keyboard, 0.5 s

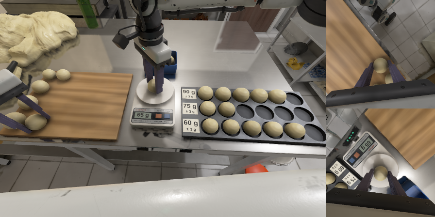R -32 354 345, 0 100 0, -56 0 83, 52. L -418 386 207, 0 100 0, -55 0 -84, 52. Base. Head -4 56. Camera 418, 0 83 56, 100 0 0

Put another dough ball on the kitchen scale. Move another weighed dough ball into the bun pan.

R> d2 r6 x3 L> d1 r8 x4
